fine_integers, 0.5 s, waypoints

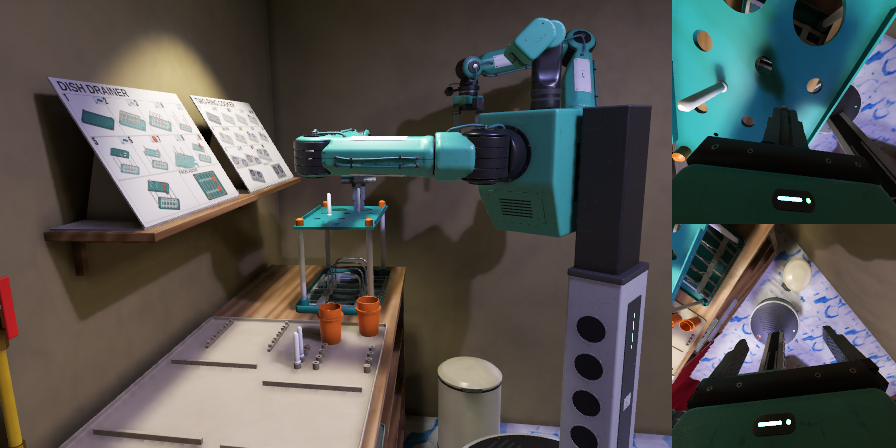R 399 -180 525, 0 0 -100, 0 -100 0, 110. L 581 163 308, 0 0 -100, -67 -74 0, 12. Base. Camera -530 1232 546, 74 -64 -19, -66 -75 -4
39912,-17964,52477,31408,21,21,11000,58061,16337,30770,-29280,11326,-12,1153,0,0,0

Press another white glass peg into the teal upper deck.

39894,-17952,52484,31402,21,23,11000,57986,16414,30347,-29282,11326,-10,655,0,5,4
